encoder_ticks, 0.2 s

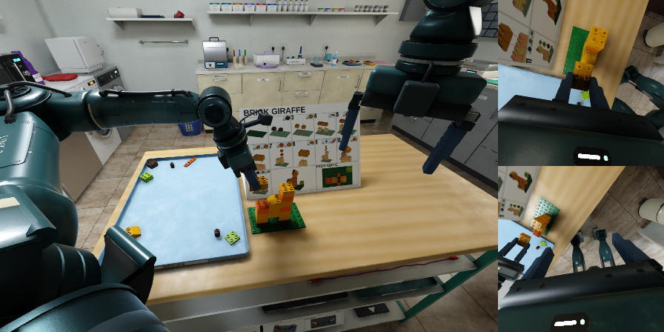R joints 122 10 -96 77 120 -97 67, 444 6 315, 0 0 -100, 0 -100 0, 110. L joints 113 70 -108 122 97 -68 5, 423 238 165, 26 -27 -93, -72 -69 0, 30. Torso joints 381. Base. Camera 103 47 484, 68 43 -59, 54 -84 0
3433,2157,960,2920,3419,943,2815,110,3333,2847,823,3441,3147,1279,2107,30,381,0,0,2048

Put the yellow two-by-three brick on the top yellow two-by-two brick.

3435,2156,961,2916,3421,940,2813,110,3364,2736,824,3379,3192,1289,2131,1,378,0,0,2048
